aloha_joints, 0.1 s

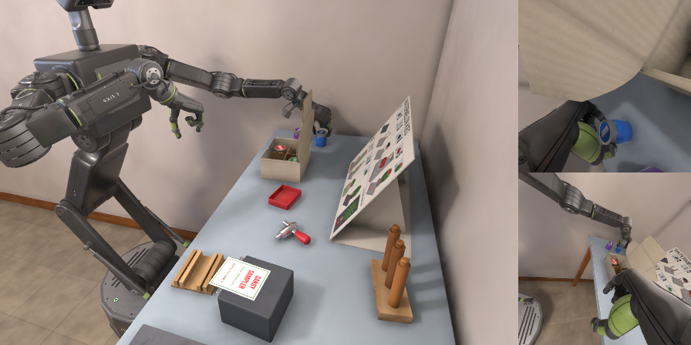R joints 87 52 -73 119 96 -66 12, 399 -90 216, -12 7 -99, 52 85 0, 31, tips 16 15 124, 15 78 125, 7 44 75, -10 40 66, -22 40 59. L joints 65 23 -45 43 27 -57 -4, 723 347 54, 7 41 -91, -98 18 1, 23, tips 15 -19 124, 15 -72 125, 6 -44 68, -10 -40 60, -21 -40 55. Torso joints 448. Base. Camera 896 -825 571, -31 80 -51, 94 33 -5
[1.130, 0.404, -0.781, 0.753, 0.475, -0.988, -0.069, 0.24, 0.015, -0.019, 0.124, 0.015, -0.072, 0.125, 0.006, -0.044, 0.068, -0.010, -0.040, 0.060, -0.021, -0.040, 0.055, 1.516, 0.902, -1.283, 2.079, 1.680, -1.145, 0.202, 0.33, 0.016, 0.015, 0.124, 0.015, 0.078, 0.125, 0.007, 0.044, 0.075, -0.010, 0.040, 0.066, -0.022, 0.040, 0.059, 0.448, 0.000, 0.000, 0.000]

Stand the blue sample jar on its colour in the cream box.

[1.156, 0.426, -0.818, 0.789, 0.508, -1.022, -0.053, 0.09, 0.016, -0.037, 0.120, 0.017, -0.056, 0.122, 0.006, -0.044, 0.065, -0.010, -0.041, 0.057, -0.021, -0.040, 0.053, 1.518, 0.903, -1.281, 2.079, 1.682, -1.147, 0.203, 0.32, 0.016, 0.014, 0.124, 0.015, 0.078, 0.126, 0.007, 0.044, 0.074, -0.010, 0.040, 0.066, -0.021, 0.040, 0.059, 0.447, 0.000, 0.000, 0.000]
